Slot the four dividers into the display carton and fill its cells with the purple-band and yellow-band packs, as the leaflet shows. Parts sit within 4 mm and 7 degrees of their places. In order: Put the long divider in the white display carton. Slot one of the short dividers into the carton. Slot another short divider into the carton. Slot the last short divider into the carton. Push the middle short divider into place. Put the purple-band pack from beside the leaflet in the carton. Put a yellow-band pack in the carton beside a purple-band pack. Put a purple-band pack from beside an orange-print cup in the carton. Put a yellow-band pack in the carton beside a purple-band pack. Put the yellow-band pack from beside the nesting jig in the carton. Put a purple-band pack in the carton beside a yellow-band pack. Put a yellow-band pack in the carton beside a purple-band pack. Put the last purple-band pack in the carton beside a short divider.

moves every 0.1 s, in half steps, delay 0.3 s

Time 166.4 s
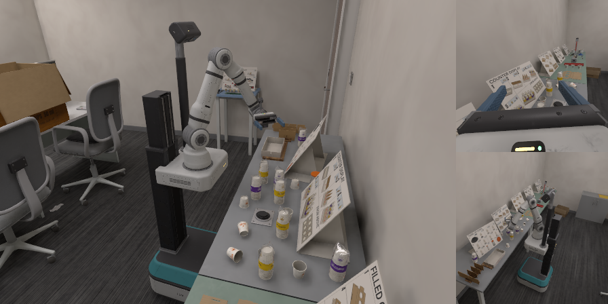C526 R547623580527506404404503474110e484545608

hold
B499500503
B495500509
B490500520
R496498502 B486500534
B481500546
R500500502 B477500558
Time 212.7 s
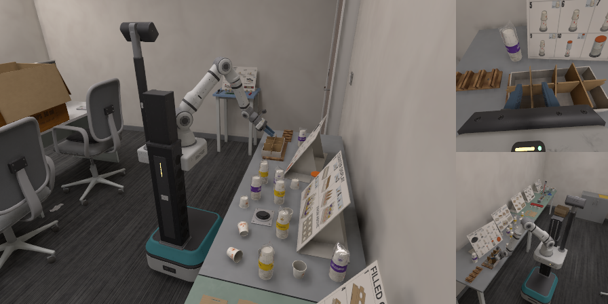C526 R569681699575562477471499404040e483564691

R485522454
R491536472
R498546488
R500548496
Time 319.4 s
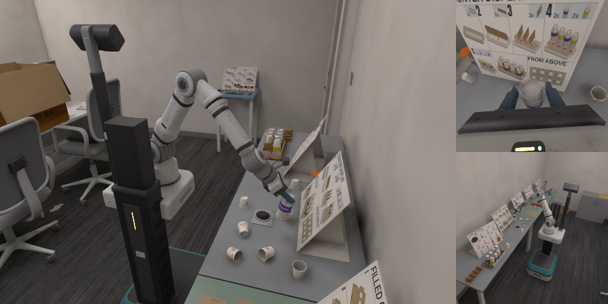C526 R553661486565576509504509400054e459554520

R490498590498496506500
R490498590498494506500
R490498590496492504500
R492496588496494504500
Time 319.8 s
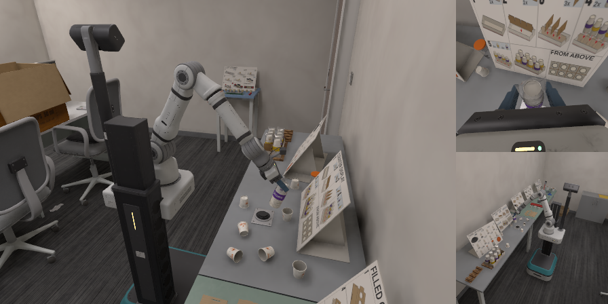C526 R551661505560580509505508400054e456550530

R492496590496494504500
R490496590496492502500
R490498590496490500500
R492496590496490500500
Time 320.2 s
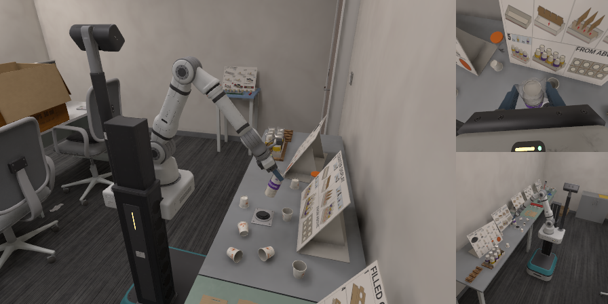C526 R549660527556582509510505401054e452546542

R492496590498492498500
R492496590498492498500
R492496590496490498500
R492496590496490496500
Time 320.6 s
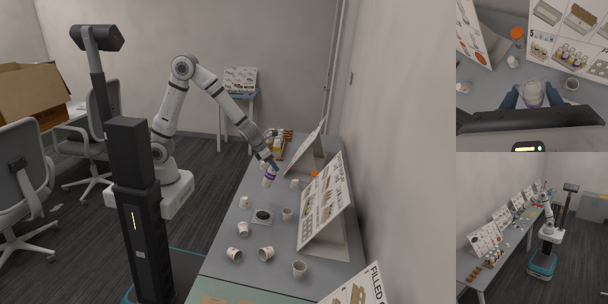C526 R547660547555583510516501401054e449544549

R492494590498490496500
R492494590500490496500
R494494590498490492500
R496494590496492490500
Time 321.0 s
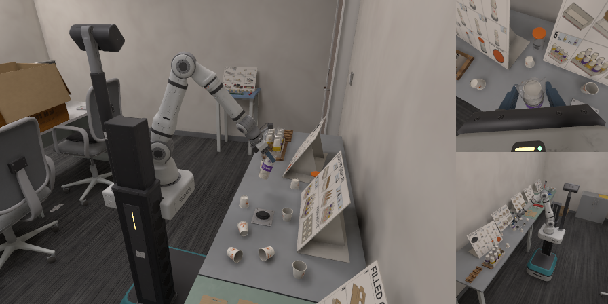C526 R545659567557582511523498403054e447543556

R494492592498490492500
R492492592502488494500
R492492592504490494500
R494492592504490492500
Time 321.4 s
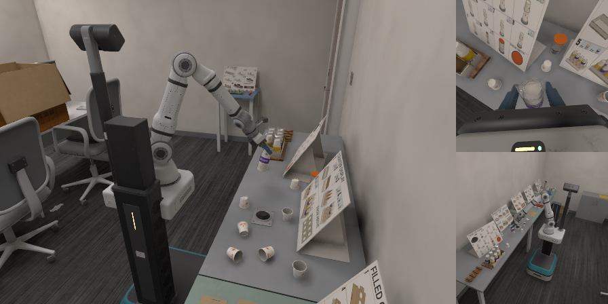C526 R544658584560579513528494404054e447544561

R494494594504490492500
R492492592506492492500
R492492592506492490500
R492492592506492490500
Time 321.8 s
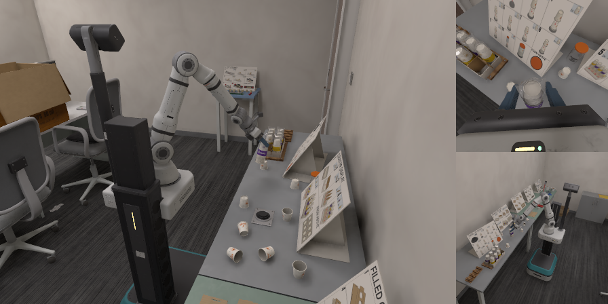C526 R542657604563576519535494407054e447545567

R494492594506492490500
R494492594508492490500
R492492592510492490500
R492492590510494490500
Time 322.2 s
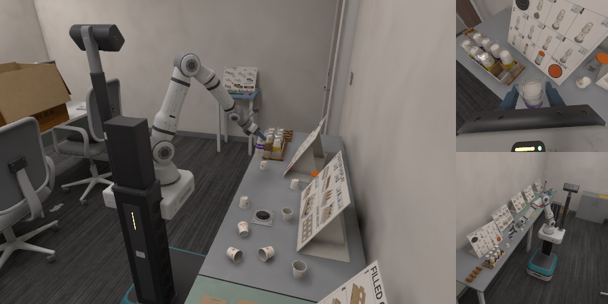C526 R541656624566570525540494409054e448547575

R494494584510494492500
R494494574508496492500
R495494554506496494500
R497496534506498496500
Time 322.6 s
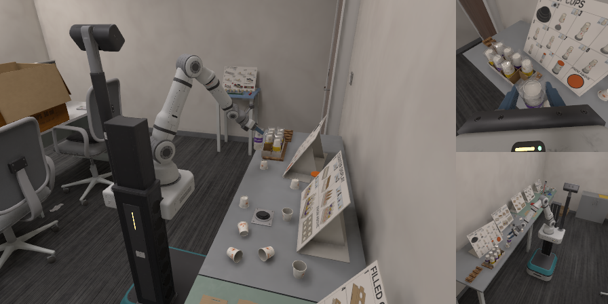C526 R539655647571563533545497411054e450551586

R498498514
R498500504
hold
hold
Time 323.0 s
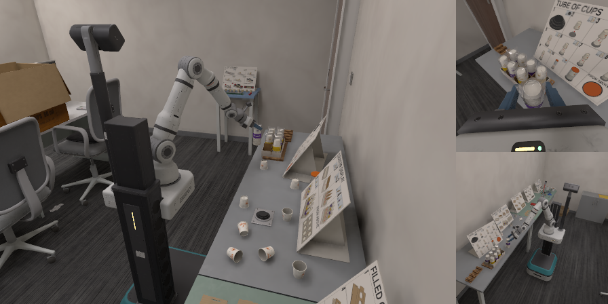C526 R539654657572558537546499411054e450552590

R516502508
R532504515
R551508525498498500500
R561510533
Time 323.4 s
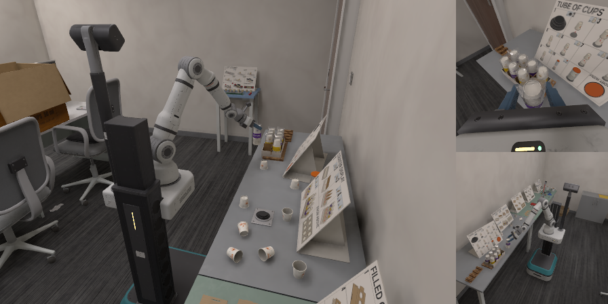C526 R539654657572558538547499412054e451553590

R561512533
R553514529500500498500
R534518519
R516528510
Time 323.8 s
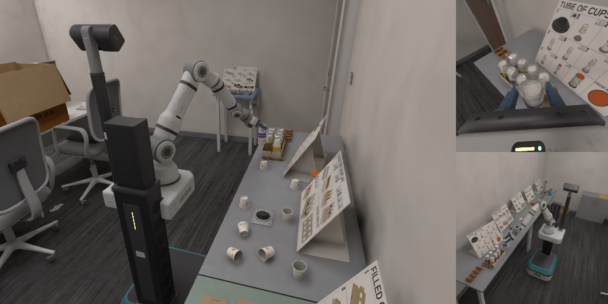C526 R550656663572559537547498412054e459559595

R506540502
R502550500
R500558500
R500560500
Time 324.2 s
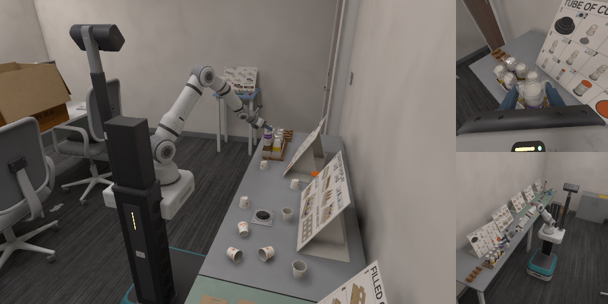C526 R557660667572558537547498412054e463564598

R498554500
R498544500
R500528500
R500516498
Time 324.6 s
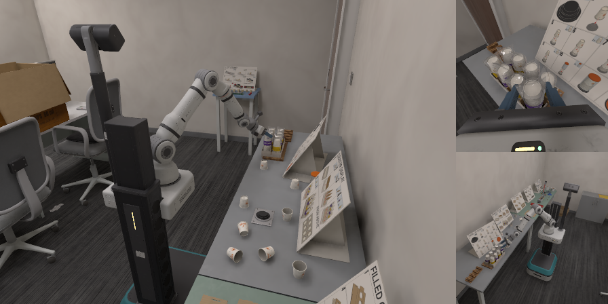C526 R557673667572558538547498412054e468570602

hold
hold
hold
R500502500500500500510
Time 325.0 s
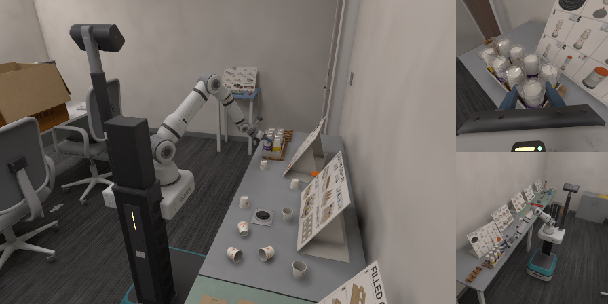C526 R557679667572558538547498412054e470574604

R500500498500500500507
hold
R500500500
hold
hold
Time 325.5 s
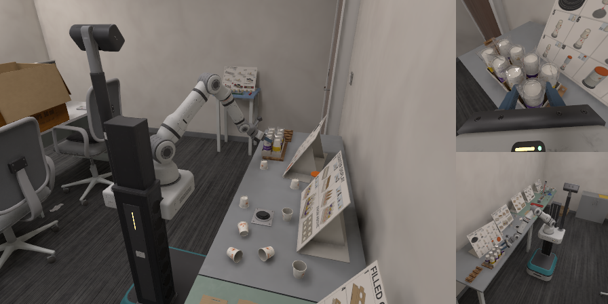C526 R557679667572558538547499412056e470574604

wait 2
R492492496
R484480490
R470460483
R457444477500500500540
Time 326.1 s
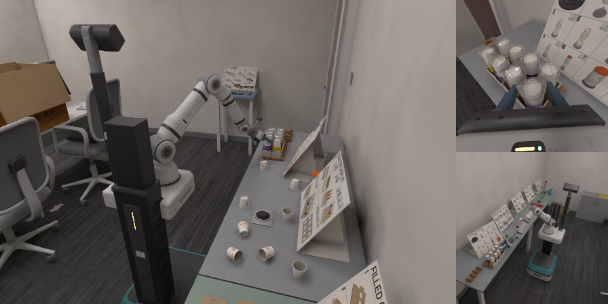C526 R557679667572558538547498412061e470573604

R449426473500500500540
R447416471500500502540
R449418473500500502540
R455426477498500500535
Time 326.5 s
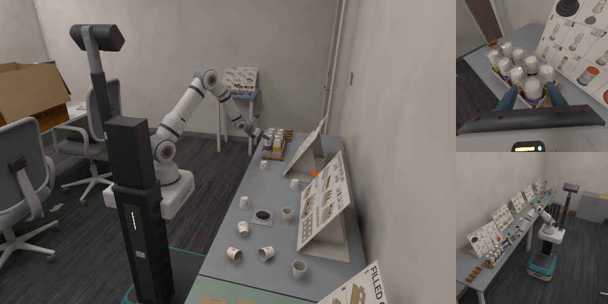C526 R551672663572558538547498412061e464566600

R468444483
R480464490
R492484496
R498496498
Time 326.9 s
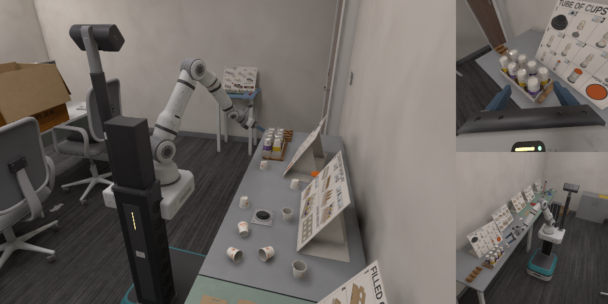C526 R539653657572558538547498412098e449551588

hold
hold
hold
hold
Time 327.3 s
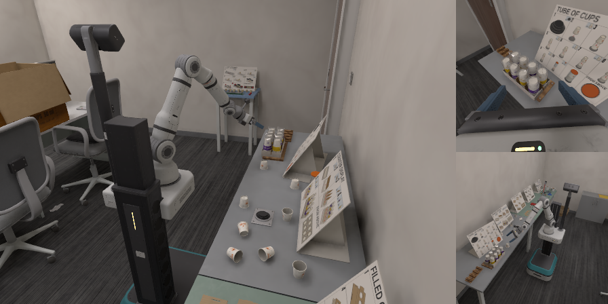C526 R537649656572558538547498412110e447550587

hold
hold
hold
hold
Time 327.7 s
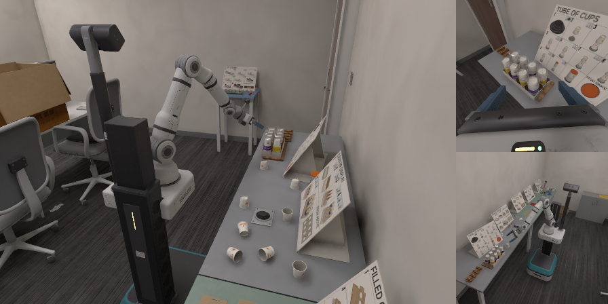C526 R537649656572558537547498412110e447550587

hold
hold
hold
hold
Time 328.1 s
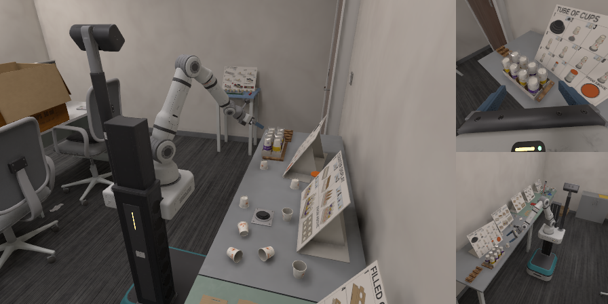C526 R537649656572558537547498412110e447550587

done
